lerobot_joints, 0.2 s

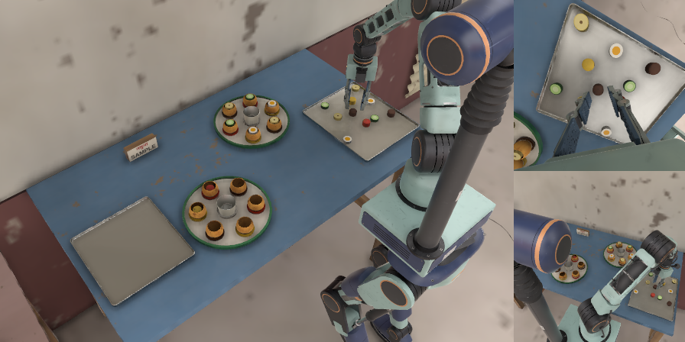R joints 39 41 16 100 -16 41 33, 482 -237 61, 0 0 -100, -75 -66 0, 40. Torso joints 380. Base. Camera -358 866 1217, 52 -41 -75, -63 -78 -1
{"j1.pos": 39.4, "j2.pos": 41.3, "j3.pos": 15.7, "j4.pos": 99.6, "j5.pos": -15.9, "j6.pos": 41.3, "j7.pos": 33.2, "grip.pos": 29, "t1.pos": 379.6, "forward.pos": 0.0, "left.pos": 0.0, "turn_left.pos": 0.0}

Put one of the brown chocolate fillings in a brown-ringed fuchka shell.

{"j1.pos": 39.1, "j2.pos": 42.1, "j3.pos": 15.4, "j4.pos": 99.3, "j5.pos": -16.0, "j6.pos": 40.8, "j7.pos": 33.3, "grip.pos": 29, "t1.pos": 379.6, "forward.pos": 0.0, "left.pos": 0.2, "turn_left.pos": 0.0}
